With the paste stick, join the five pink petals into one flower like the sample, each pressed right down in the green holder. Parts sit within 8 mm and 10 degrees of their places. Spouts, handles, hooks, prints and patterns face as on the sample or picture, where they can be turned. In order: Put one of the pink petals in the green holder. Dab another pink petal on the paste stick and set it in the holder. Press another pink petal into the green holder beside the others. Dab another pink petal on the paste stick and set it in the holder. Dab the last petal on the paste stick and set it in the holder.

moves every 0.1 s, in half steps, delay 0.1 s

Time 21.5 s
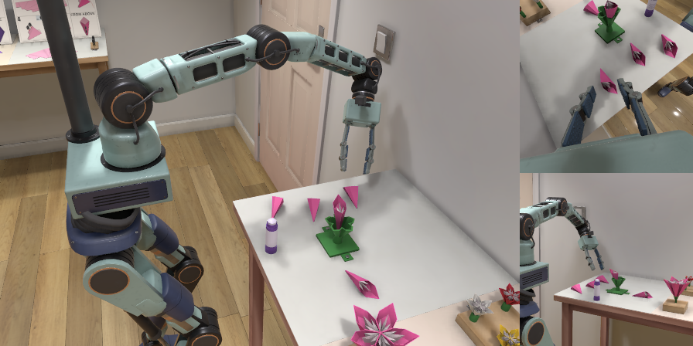C535 R567663496487576436401492511052e503581502

R496510496
R495520493500500502494
R493528489
R493532487
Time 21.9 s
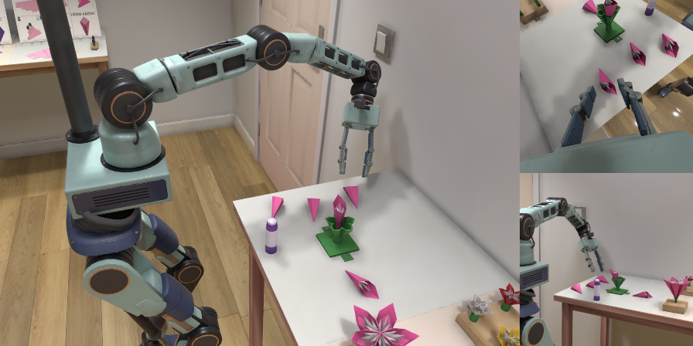C535 R566667495486575436401491511052e504582501

R493532487
R495528489
R497524490
R499518492
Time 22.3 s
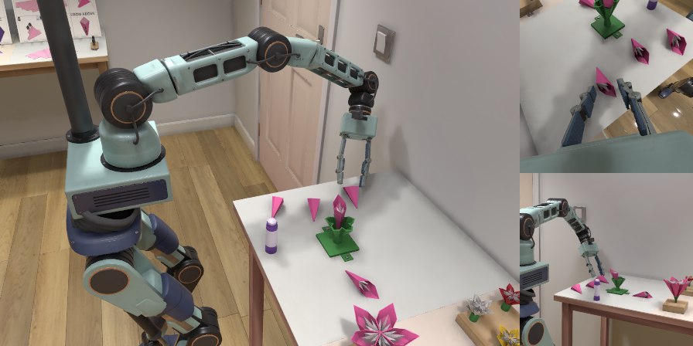C535 R565673492486575436401491511046e504583501

R499512494
R500508498
R500504500
hold
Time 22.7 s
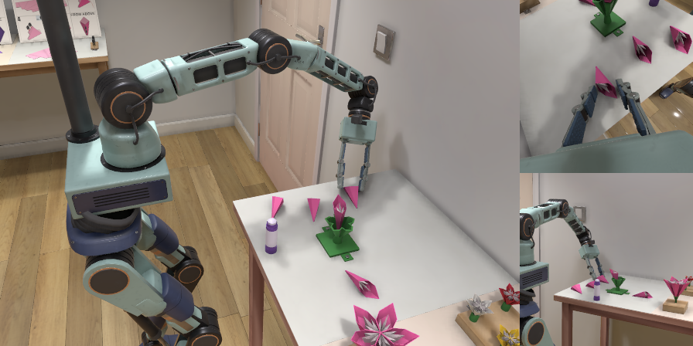C535 R565675491486575436401491511046e504584500

R500500500500500500489
hold
hold
hold
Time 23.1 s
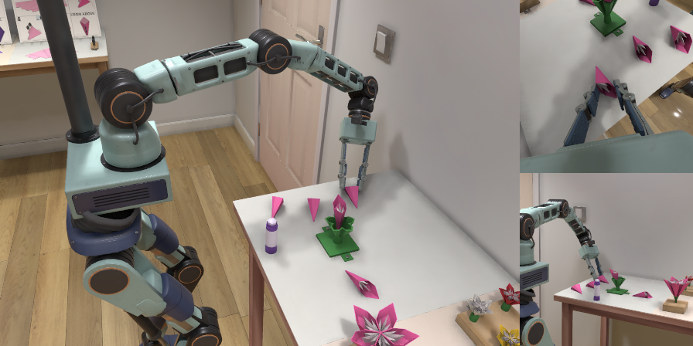C535 R565675491486575436401491511035e504584500

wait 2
R500490500
R500480500
R500472500
R500470500
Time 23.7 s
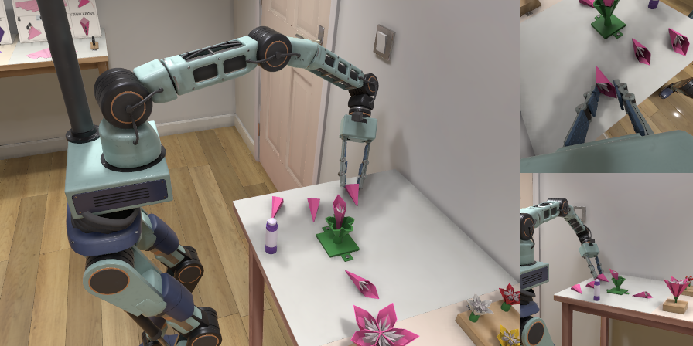C535 R565671492486575436401491511035e504581500

R498482500
hold
R500500500
hold
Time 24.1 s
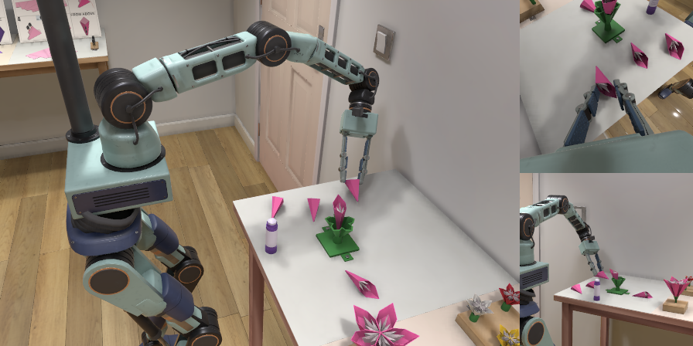C535 R565669492486575436401491511035e504579500

hold
R496494496511500495500
R491486493519500492500
R483476486527502486500
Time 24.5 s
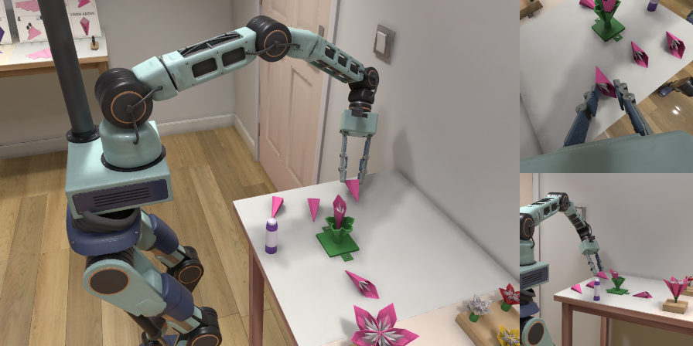C535 R564667491489580441401494510035e502570497

R477476484534502485500
R470472477540502484500
R463470470542502482500
R455470464540502482500
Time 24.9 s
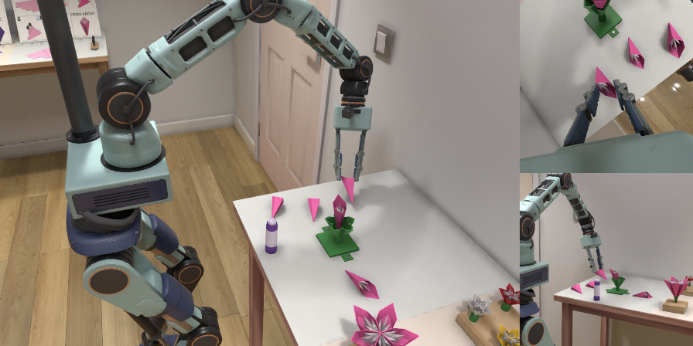C535 R557661485502595469401505511035e494543483

R450472459538502481500
R448474457538504483500
R446476453538502485500
R444478451538502485500
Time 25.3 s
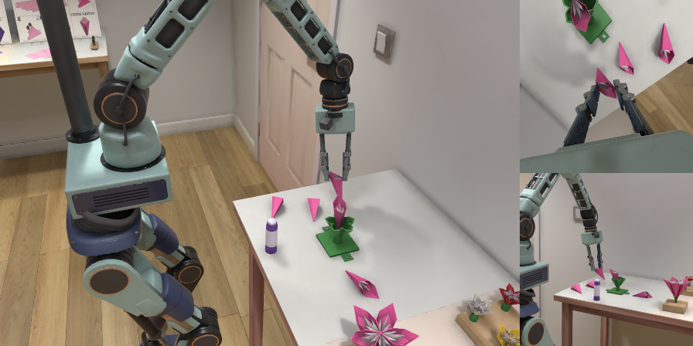C535 R548656477513599493402514515035e478524464

R444480453536502485500
R450482457531502487500
R459486462525500490500
R463490464523500492500
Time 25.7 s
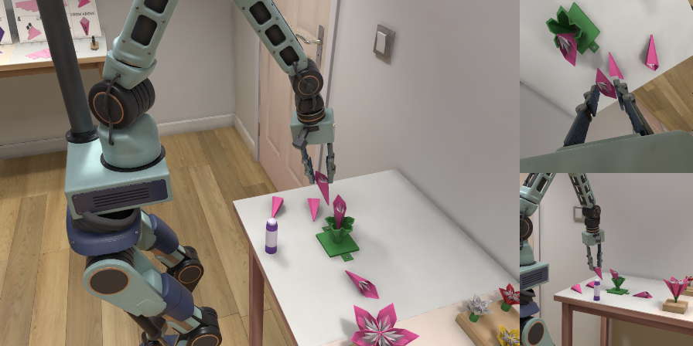C535 R537651467524596516404521520035e464517445

R463490464521500492500
R463490462521502490500
R465492465521502490500
R465492465523500490500e440520408
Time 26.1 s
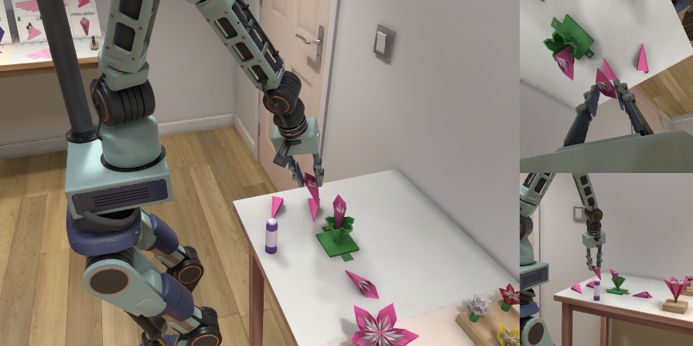C535 R529649460531590530406525524035e453518427

R461490462525500490500
R460488460527500488500
R454488454529500487500
R448488449534502485500
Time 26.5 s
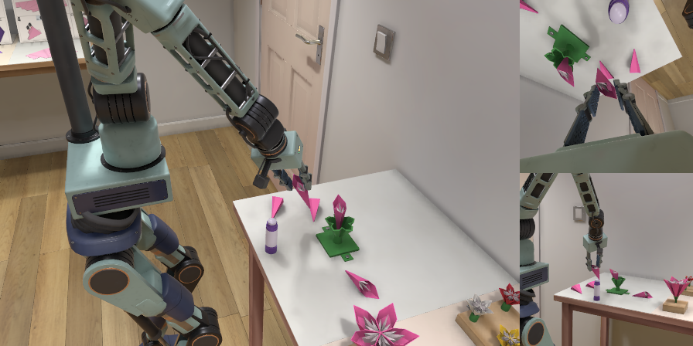C535 R521646451539579547408527529035e435526405

R446486449536502483500
R448486449538502481500
R450490449538500481500
R452492451540500482500
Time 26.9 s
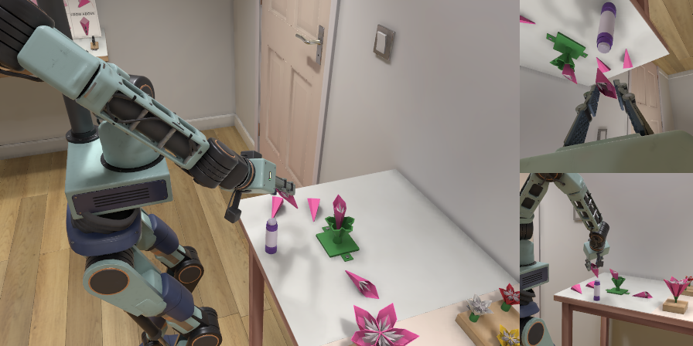C535 R509643440549557565413531539035e408546388

R458494456540500482500
R463496460542500480500
R471498467540500482500
R477498472536500483500e468590481
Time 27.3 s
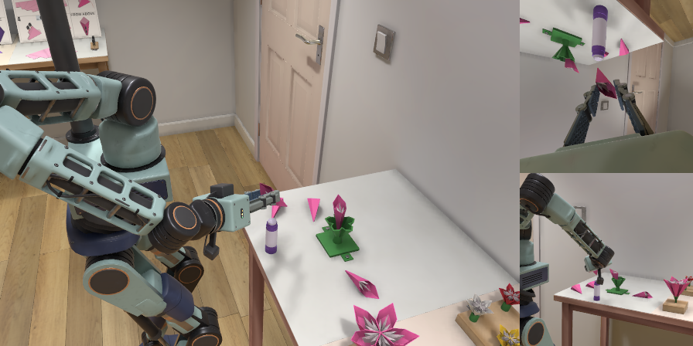C535 R501642431556527578418530548035e392569381

R484500478530500485500e481574486
R489502487523500488500e487560491
R495500493515500493500e492538495
hold
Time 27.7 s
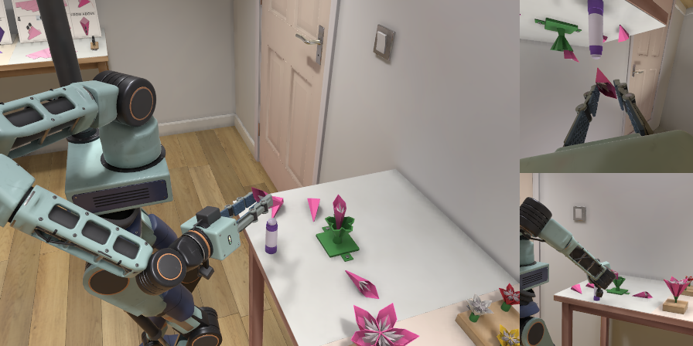C535 R498642427557508582420528553035e389582378

R500500500
R500502500500500500500
hold
hold
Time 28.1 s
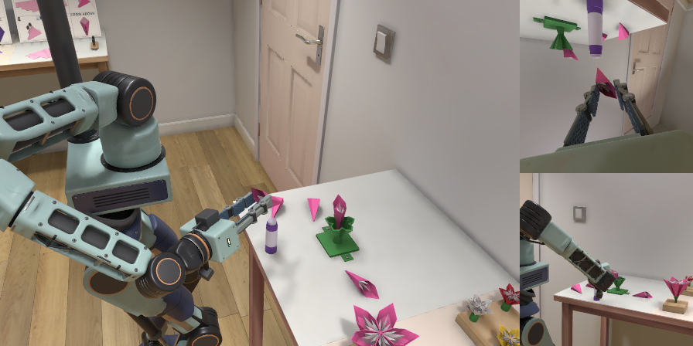C535 R498642427557507582420528554035e389583378

hold
R500508498
R502516496498500502500
R503520494496500504500
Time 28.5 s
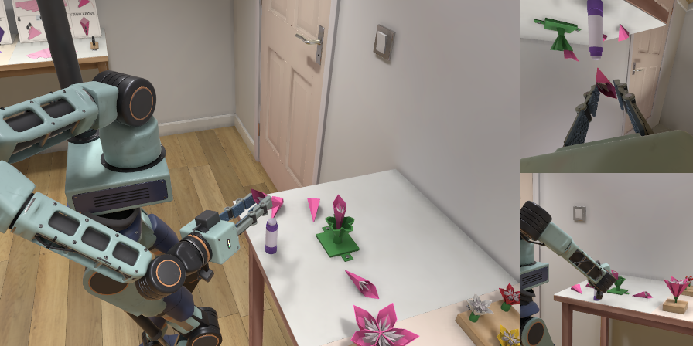C535 R498644426557508581420528553035e389584378

R503522494494502503500
R500522496494502501500
R500520496496500502500
R502518498498500502500
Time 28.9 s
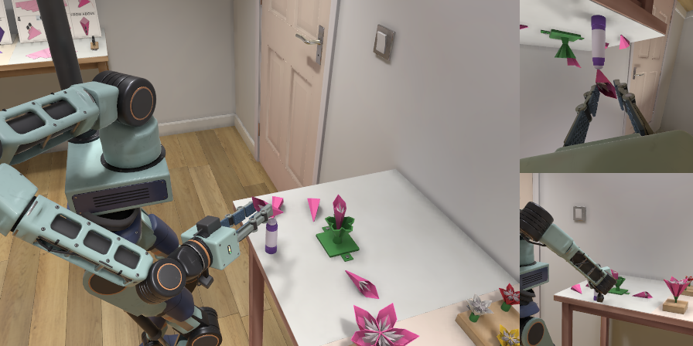C535 R499648425558512581420529553035e390584377

R502516500
R500510500
hold
R502496502
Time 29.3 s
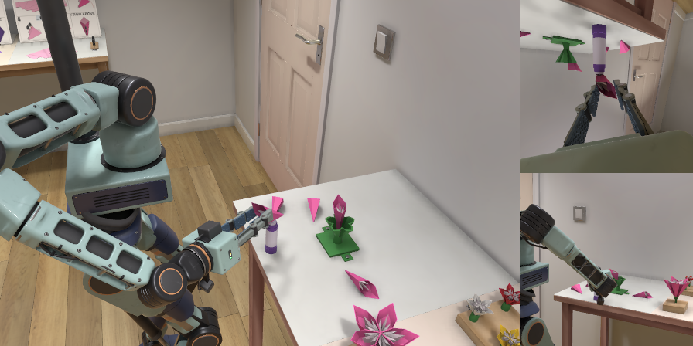C535 R499651425558512581420529553035e391586377

R506490505
R509496509
R513506511
R509512507
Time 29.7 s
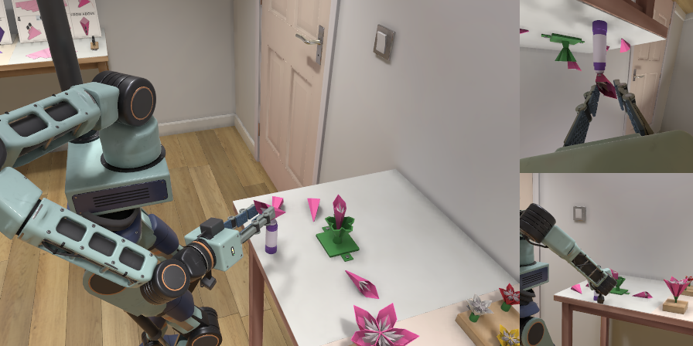C535 R501650427558512581420529553035e392586377

R504512502
R500508500
hold
hold
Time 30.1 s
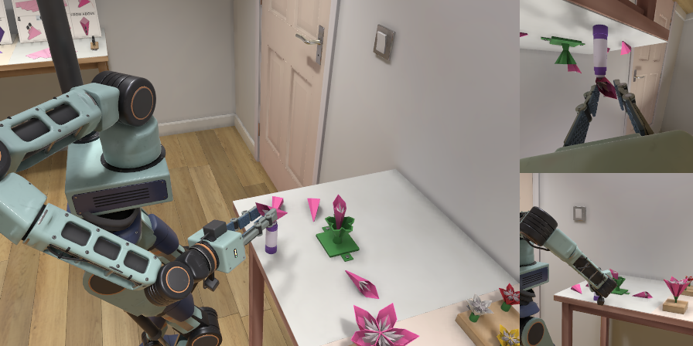C535 R501652427558512581420529553035e392587376

hold
R500494500
R500488500
R500484500502500504500
R500480498503500508500
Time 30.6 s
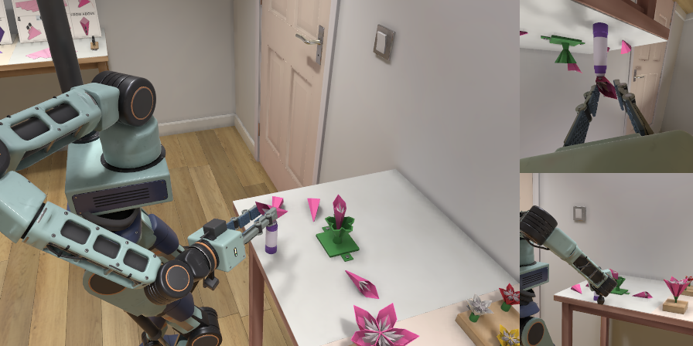C535 R501650427558513581420528553035e392585376

R502476498508502519500
R504472496515502532500
R507472495522504546500
R507474491525506557500
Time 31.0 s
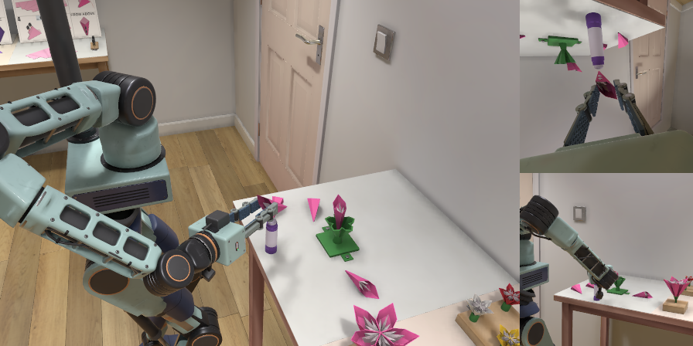C535 R502645427556516581417509555035e397573377

R509476489530508565500
R511480487532510571500
R513486487531510573500
R513490487531512575500
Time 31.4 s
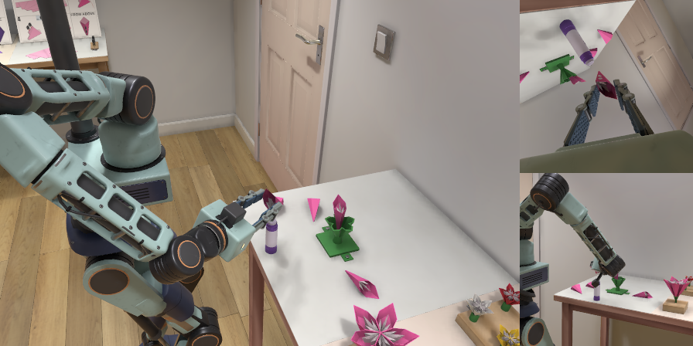C535 R504640424550526582430456556035e412556381

R513496487529514575500
R511500487527516575500
R509502489524516568500
R507504491521514560500
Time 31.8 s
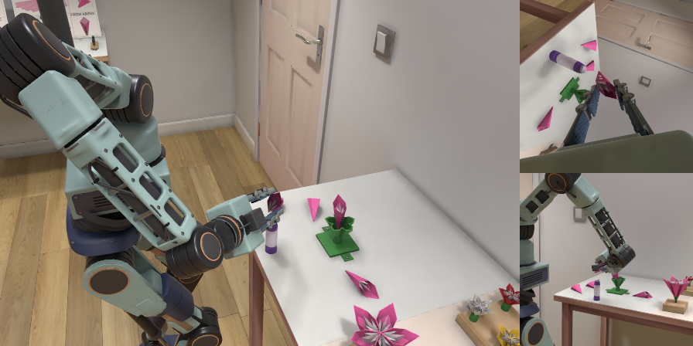C535 R507639421541535584478414546035e427546385

R505506494516512548500
R504506496511510535500
R502504498506506521500
R500502498503502510500
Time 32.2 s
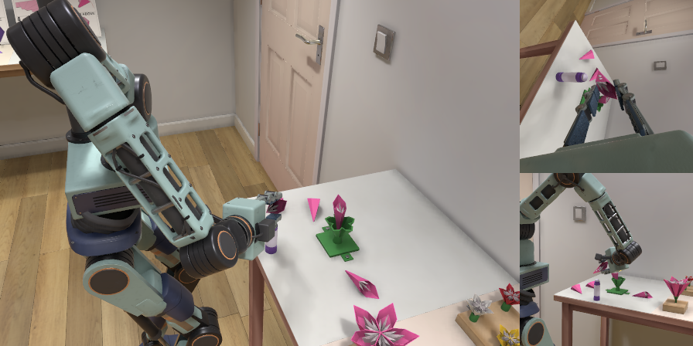C535 R507640421537538585505408539035e433544387

hold
hold
hold
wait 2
R502508500
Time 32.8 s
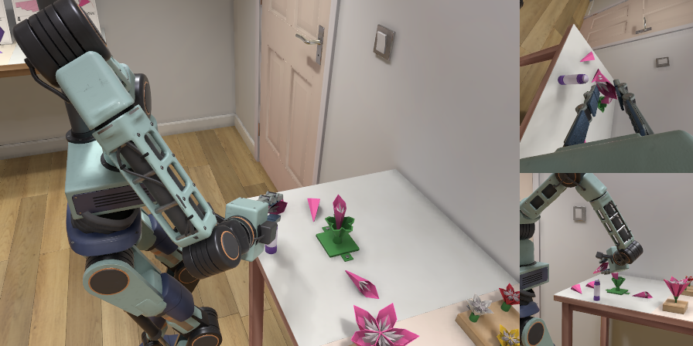C535 R507640420536539585508408539035e434544387

R504514498
R504520498
R504520498502500498500
R504520496
